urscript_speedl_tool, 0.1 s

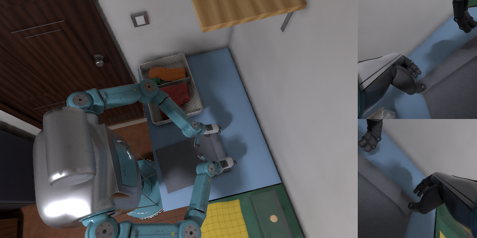R 165 1182 200, 11 99 3, 94 -11 32, 30, tips 15 25 124, 21 69 125, 4 69 125. L 106 1183 375, 10 99 4, -94 11 -32, 30, tips 15 -25 125, 21 -69 125, 4 -69 125. Base. Camera 2044, -7 93 37, 100 7 0

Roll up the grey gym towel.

speedl(in_tool([-0.008, 0.042, 0.014, 0.61, -0.02, 0.00]), a=5) # right
rq_move(176) # right
set_thumb([0.000, 0.000, 0.000]) # right
set_index([0.000, 0.000, 0.000]) # right
set_middle([0.000, 0.000, 0.000]) # right
speedl(in_tool([0.017, -0.048, 0.012, -0.62, 0.00, 0.00]), a=5) # left
rq_move(176) # left
set_thumb([0.000, 0.000, 0.000]) # left
set_index([0.000, 0.000, 0.000]) # left
set_middle([0.000, 0.000, 0.000]) # left
set_base([0.000, 0.000, 0.00])
